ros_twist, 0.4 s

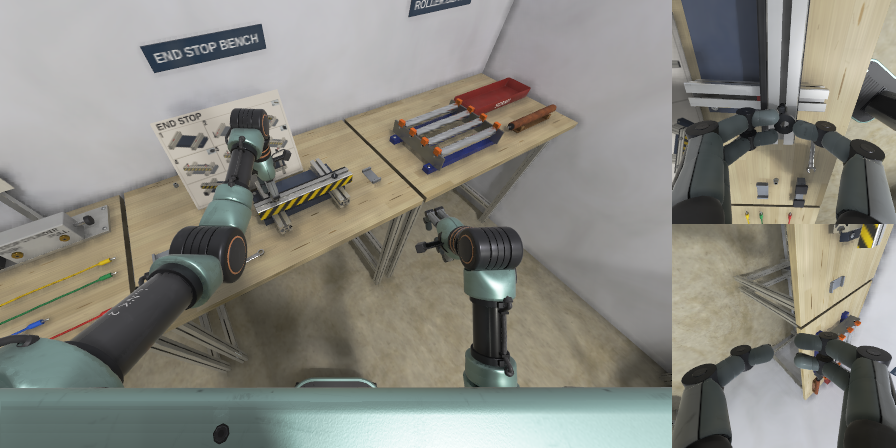R 482 -248 1037, 64 -2 -77, 74 31 60, 20, tips 0 -19 130, 12 18 130, -12 18 131. L 651 195 995, 0 0 -100, -87 -50 0, 14, tips 0 18 130, 12 -13 131, -12 -13 131. Base. Head 0 54. Camera 126 0 1572, 58 0 -81, 0 -100 0

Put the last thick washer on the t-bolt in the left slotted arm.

right_twist: {linear: {x: 0.000, y: 0.000, z: 0.000}, angular: {x: 0.00, y: 0.00, z: 0.00}}
right_gripper: {position: 0.020}
right_thumb: {thumb_x: 0.000, thumb_y: 0.000, thumb_z: 0.000}
right_index: {index_x: 0.000, index_y: 0.000, index_z: 0.000}
right_middle: {middle_x: 0.000, middle_y: 0.000, middle_z: 0.000}
left_twist: {linear: {x: 0.001, y: 0.000, z: -0.003}, angular: {x: 0.00, y: 0.00, z: 0.00}}
left_gripper: {position: 0.000}
left_thumb: {thumb_x: 0.000, thumb_y: 0.000, thumb_z: 0.000}
left_index: {index_x: 0.000, index_y: 0.000, index_z: 0.000}
left_middle: {middle_x: 0.000, middle_y: 0.000, middle_z: 0.000}
cmd_vel: {linear: {x: 0.000, y: 0.000}, angular: {z: 0.000}}
head: {pan: 0.00, tilt: 0.00}
